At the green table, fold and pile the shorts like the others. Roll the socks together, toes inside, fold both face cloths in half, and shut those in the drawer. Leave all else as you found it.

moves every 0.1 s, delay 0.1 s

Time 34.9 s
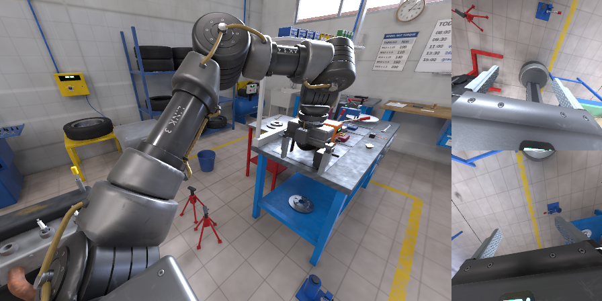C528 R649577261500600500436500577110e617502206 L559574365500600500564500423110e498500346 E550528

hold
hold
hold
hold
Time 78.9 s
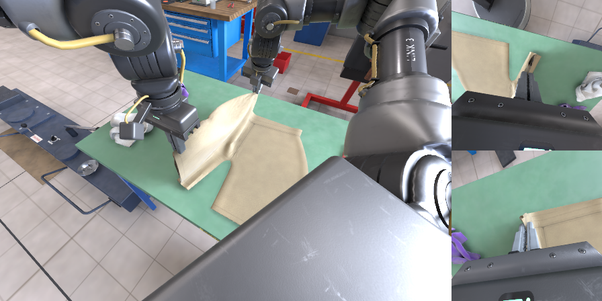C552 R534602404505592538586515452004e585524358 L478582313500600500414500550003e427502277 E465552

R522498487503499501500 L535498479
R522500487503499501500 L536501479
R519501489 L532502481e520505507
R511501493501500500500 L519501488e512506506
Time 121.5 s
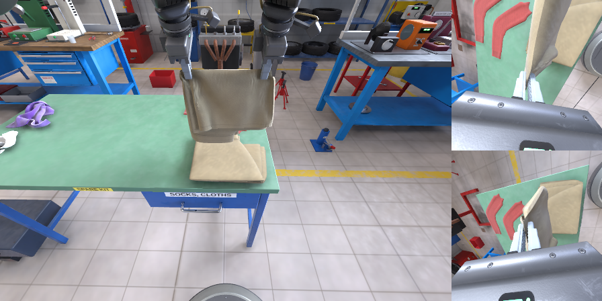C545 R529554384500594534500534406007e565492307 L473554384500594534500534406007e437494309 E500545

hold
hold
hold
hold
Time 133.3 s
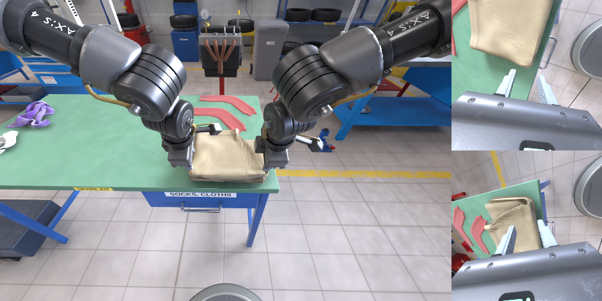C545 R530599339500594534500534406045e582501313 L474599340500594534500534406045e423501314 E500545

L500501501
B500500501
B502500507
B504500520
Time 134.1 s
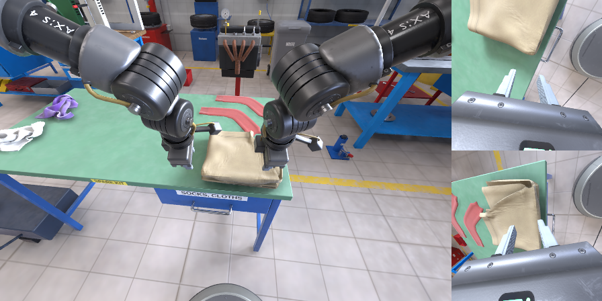C545 R530599339500594534500534406045e581501313 L474599340500594534500534406045e422501313 E500545

B515501574
B516501575
B516501575
R500500500 B515501573
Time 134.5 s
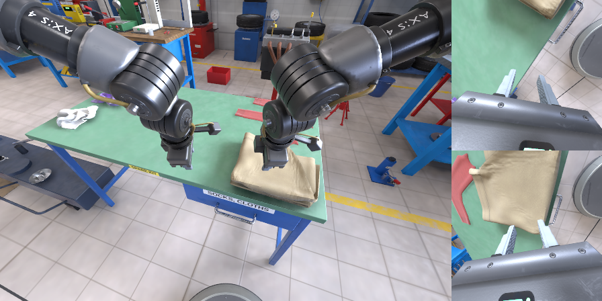C545 R530599339500594534500534406045e581501313 L474599340500594534500534406045e422501313 E500545

L499500500 B514501565
B512501555
L501499499 B509500543
R502499499 B506500530
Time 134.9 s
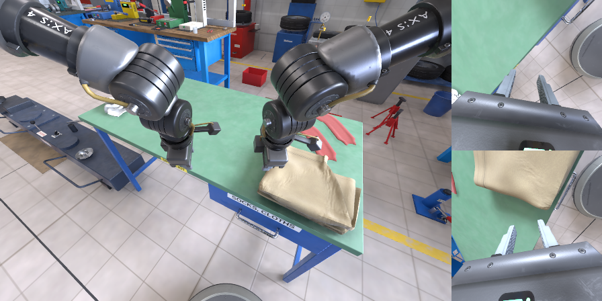C545 R530599339501594534500534406045e581501313 L474599340500594534500534406045e423501313 E500545

B503500515
R503500499 L502499500 B506500504
R502500499 B515500499
B530500499
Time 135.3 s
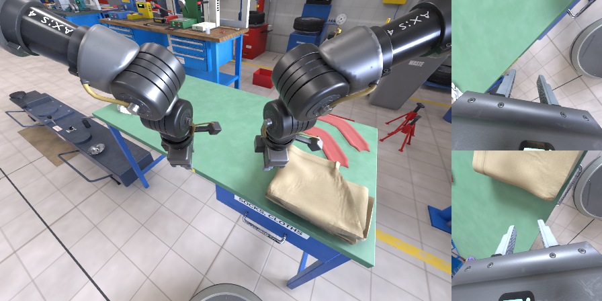C545 R530599339500594534500534406045e582501315 L474599341500594535500535406045e423501315 E500545

B543500499
B554500500
B560500500
B563500501
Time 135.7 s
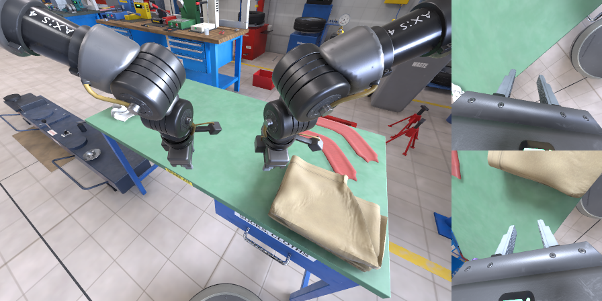C545 R530599339500594534500534406045e582501313 L474599340500594534500534406045e423501313 E500545

B562500500
B559500500
B551500500
B540500501
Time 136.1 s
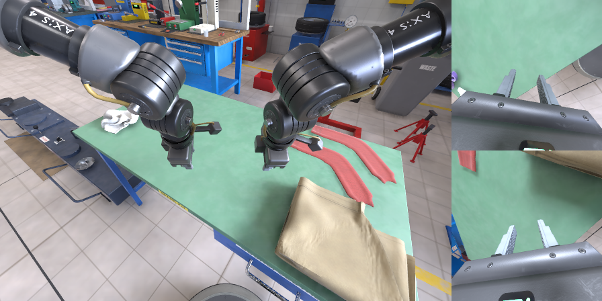C545 R530599339500594534500534406045e582501310 L474599340500594534500534406045e423501310 E500545

B528500501
B513500500
L500498496 B504500495
B502500484
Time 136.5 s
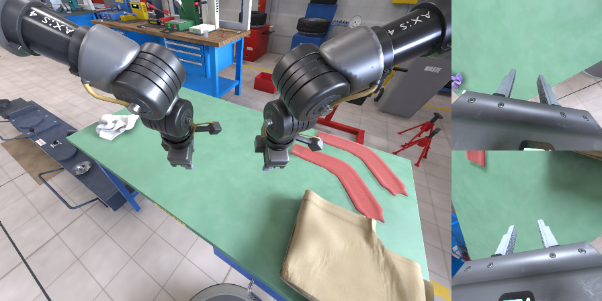C545 R530599339500594534500534406045e582501313 L474599340500594534500534406045e423501313 E500545

B506500470
L502501502 B509500456
R502502503 B512500445
R502501501 L502500501 B514499436
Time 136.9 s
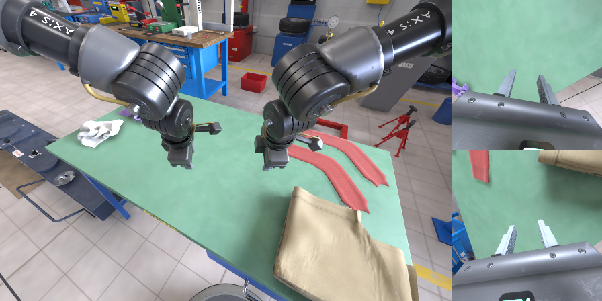C545 R530599339500594534500534406045e582501313 L474599340500594534500534406045e423501313 E500545

B515499429
L502499499 B516499424
R501500499 B517499423
R501500500 B517499422
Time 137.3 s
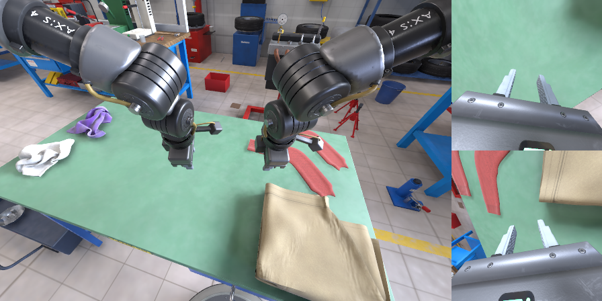C545 R531599339500594534500534406045e582501313 L475599340500594534500534406045e423501314 E500545

B516499423
B515499428
B514499436
L499499499 B512499445
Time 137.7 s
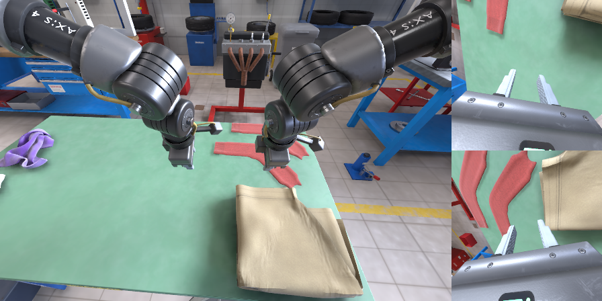C545 R531599339500594534500534406045e582501313 L475599340500594534500534406045e423501313 E500545

B509500456
R498500500 B507500469
B504500483
R498499499 L498500499
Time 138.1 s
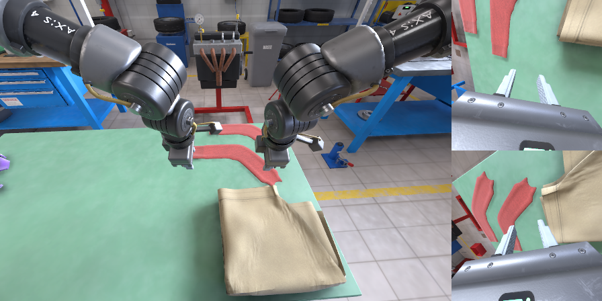C545 R530599339500594534500534406045e581501313 L474599340500594534500534406045e422501313 E500545

L497500499
hold
hold
hold
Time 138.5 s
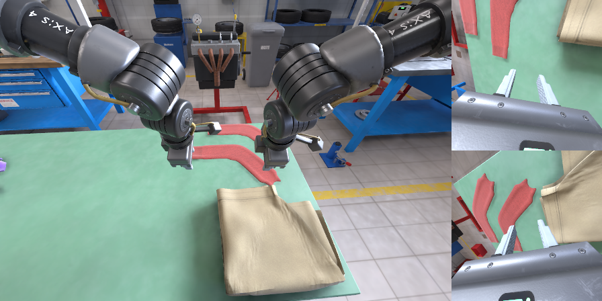C545 R530599339500594534500534406045e582501313 L474599340500594534500534406045e423501314 E500545

R504503509499497499500 L503502513501506504500
R507505518497494497500 L504504525502512507500
R510506524497492497500 L505506532502515509500
R510506524497492497500 L506507533502515509500
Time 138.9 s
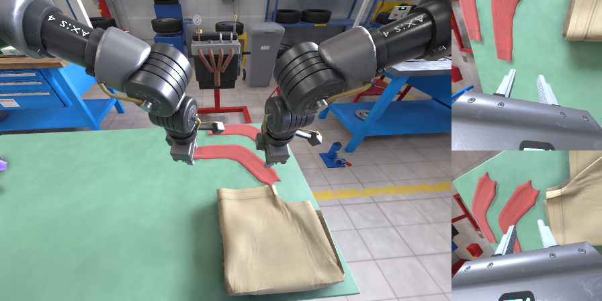C545 R533601345501595531508531405045e584504315 L475601348497593536485535408045e426503316 E500545

R510506523497492497500 L506506531503515508500
R509505522497493497500 L505505530503516508500e515506505
R509506522497493496500 L505505531503516509500
R510506523497492496500 L506505532503515509500
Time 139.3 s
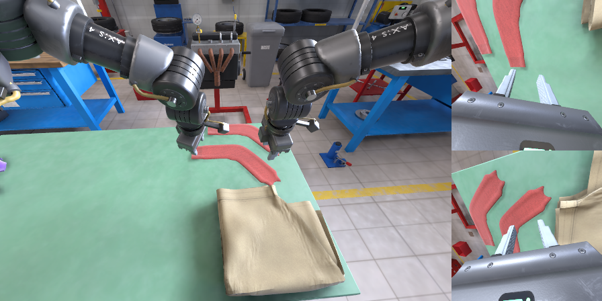C545 R537603354502596527519526405045e586508317 L478603361494592540460535415045e432507318 E500545

R510506523497492497500 L506505532503515509500
R510506523497492497500e497505504 L506505531503515508500
R509505522498493497500e494504504 L505505531503515508500
R509506523498493497500 L505505531503515508500
